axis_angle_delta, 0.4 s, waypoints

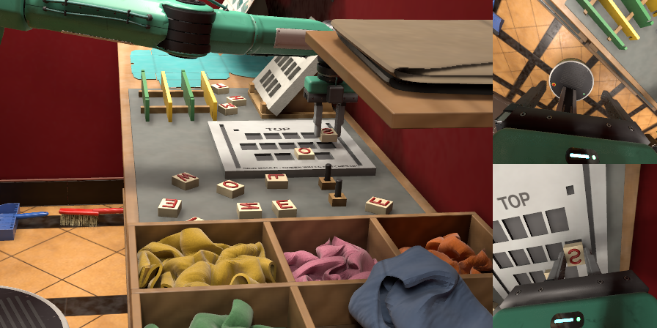R 771 -445 61, 0 0 -100, 93 -36 0, 35. L 359 83 284, 0 0 -100, 17 -99 0, 110. Base. Camera -250 -1805 636, 48 80 -37, 87 -50 4

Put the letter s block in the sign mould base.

right position: 0.0 0.0 -1.8; gripper: 2.5
left position: 0.0 0.0 0.0; rotation: 0.12 -0.17 -0.98 0.9
